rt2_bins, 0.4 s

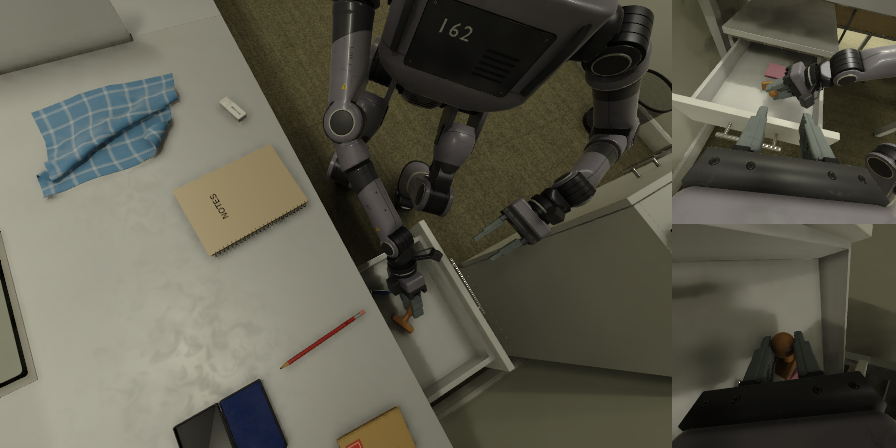R 568 124 34, 53 55 -64, 46 45 77, 30. L 407 210 190, 67 -51 -54, -63 -78 -4, 46. Camera 706 -146 848, -34 1 -94, -30 95 12

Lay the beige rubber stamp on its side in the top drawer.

0 128 128 128 128 128 128 132 128 128 128 128 128 128 66
